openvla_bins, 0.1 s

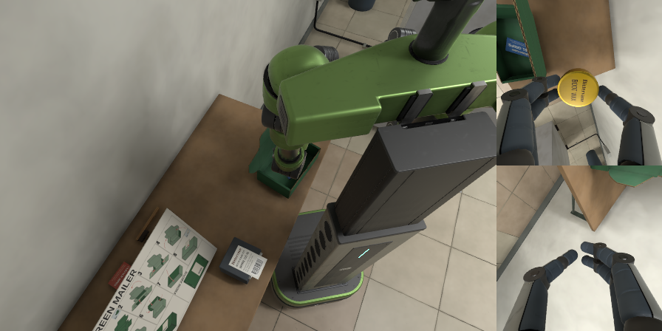R 419 -397 1370, -79 28 55, -56 5 -83, 4, tips 0 -11 145, 12 11 147, -12 10 146. L 105 -291 1187, -32 37 87, -65 -75 8, 53, tips 0 35 145, 12 -36 147, -12 -36 147. Base. Camera 2043, -1 -48 -88

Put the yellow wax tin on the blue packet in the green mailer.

128 128 128 128 128 128 8 128 128 128 128 128 128 128 128 128 146 135 129 128 133 143 78 128 128 128 128 128 128 128 128 128 128 128 128
